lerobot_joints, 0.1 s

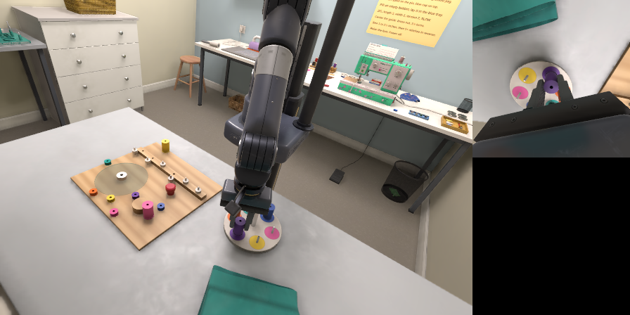R joints -24 51 81 0 49 0, 512 203 54, 0 -1 -100, 42 -91 0, 27. Torso joints 512. Base. Camera 889 354 546, -72 -37 -58, -54 83 14
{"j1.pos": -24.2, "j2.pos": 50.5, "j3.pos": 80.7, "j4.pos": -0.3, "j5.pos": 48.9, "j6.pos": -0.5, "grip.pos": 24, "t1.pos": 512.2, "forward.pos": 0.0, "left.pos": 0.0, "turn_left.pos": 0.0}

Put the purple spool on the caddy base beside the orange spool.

{"j1.pos": -24.2, "j2.pos": 51.2, "j3.pos": 80.7, "j4.pos": -0.3, "j5.pos": 48.4, "j6.pos": -0.5, "grip.pos": 19, "t1.pos": 512.2, "forward.pos": -0.2, "left.pos": 0.2, "turn_left.pos": 0.0}
